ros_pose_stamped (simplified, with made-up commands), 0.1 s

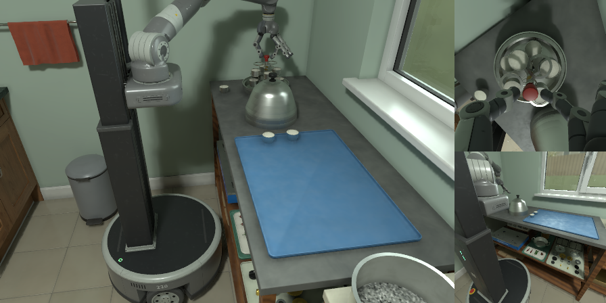R 621 472 983, 0 0 -100, 83 -55 0, 37, tips 0 -31 176, 30 121 160, 0 29 178, -30 124 158. Base. Camera 178 -1257 1508, 11 84 -54, 99 -14 -2
pose: {position: {x: 0.6213, y: 0.4715, z: 0.9826}, orientation: {x: 0.881, y: 0.473, z: 0.001, w: 0.000}}
gripper: {position: 0.0366}
thumb: {thumb_x: 0.0000, thumb_y: -0.0309, thumb_z: 0.1758}
index: {index_x: 0.0303, index_y: 0.1212, index_z: 0.1602}
middle: {middle_x: 0.0000, middle_y: 0.0290, middle_z: 0.1779}
ring: {ring_x: -0.0303, ring_y: 0.1238, ring_z: 0.1576}
base: {forward: 0.0000, left: 0.0000, turn_left: 0.000}

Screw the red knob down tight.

pose: {position: {x: 0.6212, y: 0.4717, z: 0.9835}, orientation: {x: 0.755, y: 0.656, z: 0.001, w: 0.000}}
gripper: {position: 0.0367}
thumb: {thumb_x: 0.0000, thumb_y: -0.0315, thumb_z: 0.1751}
index: {index_x: 0.0303, index_y: 0.1248, index_z: 0.1574}
middle: {middle_x: 0.0000, middle_y: 0.0289, middle_z: 0.1773}
ring: {ring_x: -0.0303, ring_y: 0.1243, ring_z: 0.1571}
